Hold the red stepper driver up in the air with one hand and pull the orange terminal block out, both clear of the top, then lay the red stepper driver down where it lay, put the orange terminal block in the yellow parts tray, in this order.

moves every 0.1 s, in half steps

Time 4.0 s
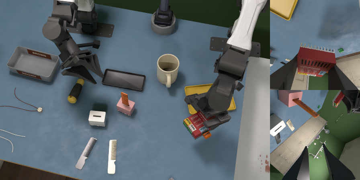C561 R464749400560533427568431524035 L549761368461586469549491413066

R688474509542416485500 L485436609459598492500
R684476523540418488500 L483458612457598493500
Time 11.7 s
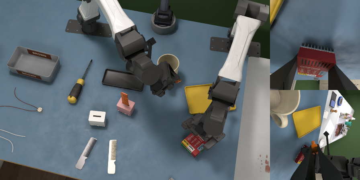C561 R527752403579561498560423520012 L549788364464588468565499424066

L498504494498498501500
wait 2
L500504494498498501510
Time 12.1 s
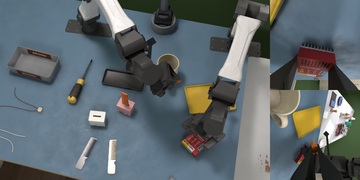C561 R527752403579561498560423520012 L549788364464588468565499424066

hold
L500502494
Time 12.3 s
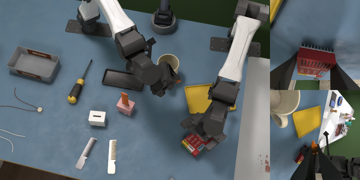C561 R527752403579561498560423520012 L549789363464587468565499424075

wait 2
L501496498
L511478510498498501500
R502502499499502504500 L521454524
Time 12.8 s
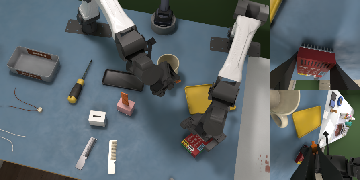C561 R527752403579561498560423520012 L549788363464587468565499424075

R516524481485506520500 L533420539501498498500
R538550463468512537500 L543398547507498496500
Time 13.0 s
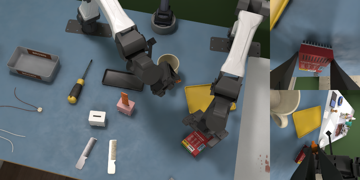C561 R527752403578562497561424521012 L551783365463586465565497424075

R571570455451514552500 L554400534514494492500
R598580454439514559500 L563416513518490491500
